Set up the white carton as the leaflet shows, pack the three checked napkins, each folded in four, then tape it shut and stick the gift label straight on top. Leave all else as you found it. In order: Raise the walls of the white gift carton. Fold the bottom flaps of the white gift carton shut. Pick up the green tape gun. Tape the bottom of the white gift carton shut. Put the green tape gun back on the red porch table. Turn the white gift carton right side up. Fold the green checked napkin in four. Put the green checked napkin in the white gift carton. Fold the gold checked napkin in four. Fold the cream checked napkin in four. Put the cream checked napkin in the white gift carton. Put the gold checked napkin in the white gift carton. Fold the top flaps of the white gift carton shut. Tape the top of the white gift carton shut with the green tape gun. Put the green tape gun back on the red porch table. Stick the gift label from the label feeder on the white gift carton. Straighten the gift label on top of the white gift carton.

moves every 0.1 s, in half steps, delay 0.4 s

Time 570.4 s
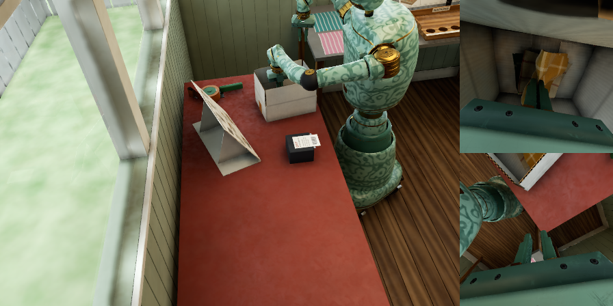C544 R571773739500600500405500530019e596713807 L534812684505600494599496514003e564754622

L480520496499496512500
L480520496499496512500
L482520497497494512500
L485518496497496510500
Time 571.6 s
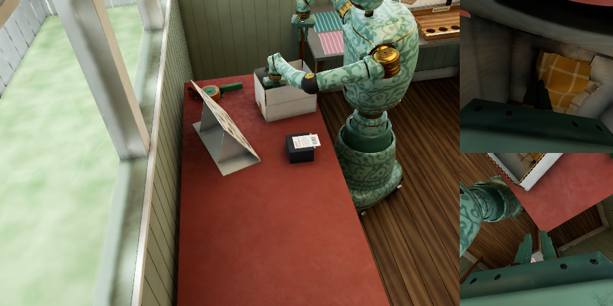C544 R571773739500600500405500530019e596713807 L524823682488599490596514523003e565760624

L492476498498500506500
L494478498498500506500
L498486499
hold
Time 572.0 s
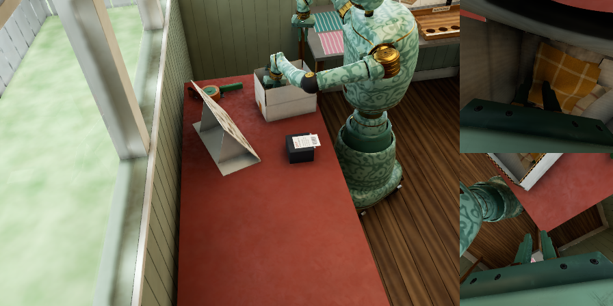C544 R571773739500600500405500530019e596713807 L522820682478597487594525523028e565758624

hold
L515492504504502493500
L530484511506502485500
L536482512507502483500
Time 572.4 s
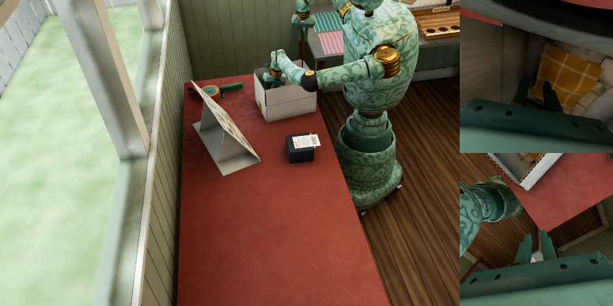C544 R571773739500600500405500530019e596713807 L521817681475596487593528523028e564756623

L536484512507500483500
L535482510507500483500
L537482510509502484500
L542492514509500484500
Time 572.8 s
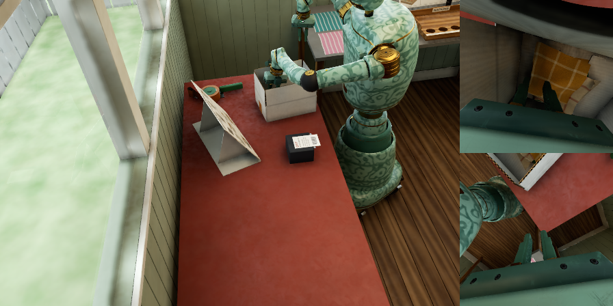C544 R571773739500600500405500530019e596713807 L525815683481598490595520523028e564755622

L548500516509500484500
L551504519509500484500
L551504519509500484500
L549502516511500484500
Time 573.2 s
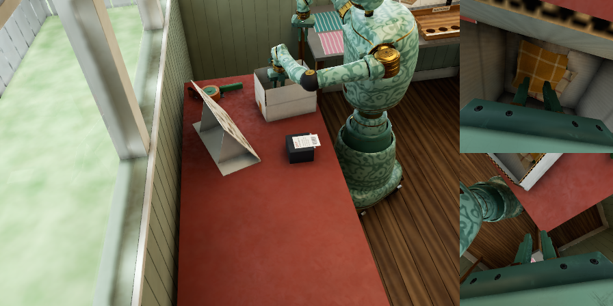C544 R571773739500600500405500530019e596713807 L533811685493600496597507523028e564753621

L548502516510500486500
L529502508505500491500
L510500503
hold
